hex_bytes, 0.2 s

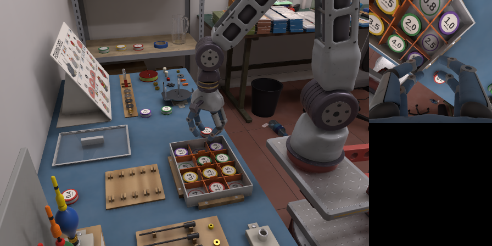R 66 524 763, 1 100 0, -86 1 51, 31, tips 18 -23 147, 18 23 147, -18 23 147, -18 -23 147. Camera 583, 0 54 84, 100 0 0

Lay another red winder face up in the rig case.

6408E181F804807C3DC14800800800800800800800800800800800800
